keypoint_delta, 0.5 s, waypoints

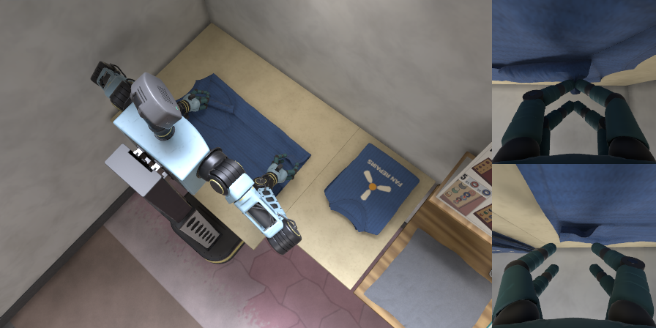R 35 1626 568, 54 55 64, -76 -1 65, 49, tips 19 -33 131, 19 33 131, -19 33 131, -19 -32 131. L -345 1632 918, 54 56 63, -76 0 65, 0, tips 19 9 130, 19 -6 129, -19 -5 129, -19 5 129. Base. Camera 1700, -9 94 33, 100 9 0

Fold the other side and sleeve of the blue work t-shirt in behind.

R496454490473555459466555465t500500500i500501500m500501500r500500500 L500500500t500487494i500516492m500517490r500484491 B500500500
